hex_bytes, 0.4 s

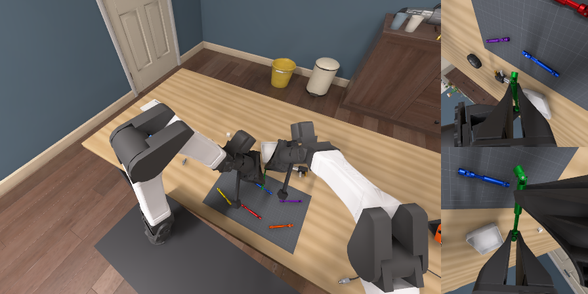R 175 631 412, -33 79 52, -85 -48 19, 8. L 149 641 357, 70 69 20, -71 64 29, 8. Camera 741, 0 78 63, 100 0 0

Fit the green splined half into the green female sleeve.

83C8057FB7ED82880CF547F28048047FB7E8807F6B
